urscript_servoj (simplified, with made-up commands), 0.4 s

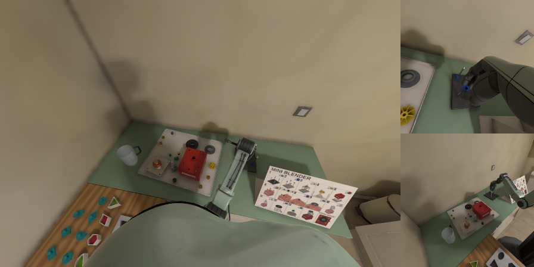R joints 60 16 101 1 -80 9, 408 -496 204, 10 6 -99, 41 -91 -1, 12, tips 20 40 148, 31 71 150, 8 72 150, -13 52 67. Torso joints 826. Base. Head -29 49. Camera 98 -37 953, 57 -31 -76, -48 -88 0
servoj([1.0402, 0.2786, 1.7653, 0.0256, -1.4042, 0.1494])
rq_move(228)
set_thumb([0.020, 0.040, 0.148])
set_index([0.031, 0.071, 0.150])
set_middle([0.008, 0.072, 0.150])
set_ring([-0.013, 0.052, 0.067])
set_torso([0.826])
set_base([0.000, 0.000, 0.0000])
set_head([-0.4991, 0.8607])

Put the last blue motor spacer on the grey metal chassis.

servoj([1.1122, 0.3519, 1.5843, 0.1347, -1.2982, -0.0265])
rq_move(255)
set_thumb([0.020, 0.051, 0.145])
set_index([0.030, 0.067, 0.148])
set_middle([0.008, 0.066, 0.147])
set_ring([-0.013, 0.052, 0.068])
set_base([0.000, 0.000, 0.0002])
